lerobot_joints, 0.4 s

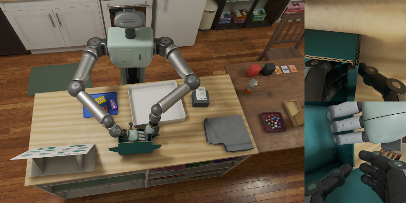R joints 92 21 -102 72 -35 30 62, 659 72 126, 4 75 -66, -8 66 75, 12, tips 0 -15 144, 23 15 146, 0 15 146, -23 16 146. L joints 96 29 -106 93 -67 -4 65, 603 124 33, 20 -8 -98, -1 100 -8, 4, tips 0 11 143, 23 -11 145, 0 -11 145, -23 -11 145. Torso joints 685. Base. Camera 1189 32 1584, -49 7 -87, 6 100 4
{"right_j1.pos": 92.0, "right_j2.pos": 21.4, "right_j3.pos": -102.3, "right_j4.pos": 72.0, "right_j5.pos": -34.9, "right_j6.pos": 30.1, "right_j7.pos": 61.6, "right_grip.pos": 9, "right_thumb_x.pos": 0.0, "right_thumb_y.pos": -14.8, "right_thumb_z.pos": 143.5, "right_index_x.pos": 23.0, "right_index_y.pos": 14.8, "right_index_z.pos": 146.2, "right_middle_x.pos": 0.0, "right_middle_y.pos": 14.7, "right_middle_z.pos": 146.2, "right_ring_x.pos": -23.0, "right_ring_y.pos": 15.5, "right_ring_z.pos": 145.9, "left_j1.pos": 95.7, "left_j2.pos": 29.2, "left_j3.pos": -106.1, "left_j4.pos": 93.0, "left_j5.pos": -67.2, "left_j6.pos": -4.3, "left_j7.pos": 64.9, "left_grip.pos": 3, "left_thumb_x.pos": 0.0, "left_thumb_y.pos": 10.8, "left_thumb_z.pos": 142.5, "left_index_x.pos": 23.0, "left_index_y.pos": -10.5, "left_index_z.pos": 145.4, "left_middle_x.pos": 0.0, "left_middle_y.pos": -10.6, "left_middle_z.pos": 145.3, "left_ring_x.pos": -23.0, "left_ring_y.pos": -10.8, "left_ring_z.pos": 145.2, "t1.pos": 685.2, "forward.pos": 0.0, "left.pos": 0.0, "turn_left.pos": 0.0}

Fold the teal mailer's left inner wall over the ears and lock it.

{"right_j1.pos": 87.8, "right_j2.pos": 16.3, "right_j3.pos": -102.2, "right_j4.pos": 66.3, "right_j5.pos": -31.9, "right_j6.pos": 29.5, "right_j7.pos": 60.5, "right_grip.pos": 13, "right_thumb_x.pos": 0.0, "right_thumb_y.pos": -18.2, "right_thumb_z.pos": 145.0, "right_index_x.pos": 23.0, "right_index_y.pos": 16.2, "right_index_z.pos": 146.7, "right_middle_x.pos": 0.0, "right_middle_y.pos": 16.1, "right_middle_z.pos": 146.7, "right_ring_x.pos": -23.0, "right_ring_y.pos": 16.3, "right_ring_z.pos": 146.4, "left_j1.pos": 95.5, "left_j2.pos": 29.1, "left_j3.pos": -106.3, "left_j4.pos": 92.9, "left_j5.pos": -67.1, "left_j6.pos": -4.4, "left_j7.pos": 64.9, "left_grip.pos": 0, "left_thumb_x.pos": 0.0, "left_thumb_y.pos": -6.6, "left_thumb_z.pos": 134.4, "left_index_x.pos": 23.0, "left_index_y.pos": -1.5, "left_index_z.pos": 141.6, "left_middle_x.pos": 0.0, "left_middle_y.pos": -1.1, "left_middle_z.pos": 141.3, "left_ring_x.pos": -23.0, "left_ring_y.pos": -0.5, "left_ring_z.pos": 141.0, "t1.pos": 685.4, "forward.pos": 0.0, "left.pos": -0.1, "turn_left.pos": 0.0}
